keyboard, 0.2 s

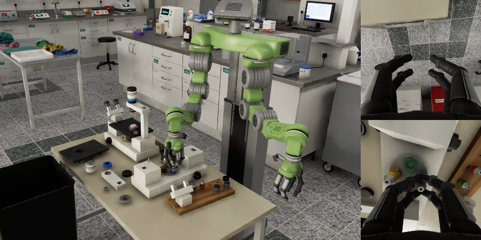R -17 867 1485, 0 100 0, 81 0 -59, 0, tips 19 -7 146, 18 6 147, -18 7 147, -18 -7 147. L 436 799 1153, 0 100 0, 85 0 53, 35, tips 18 25 147, 18 -25 147, -18 -25 147, -18 25 147. Base. Camera 976, 1 39 92, 100 -2 0

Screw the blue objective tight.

R> d1 s2 e25 index 0 1 0
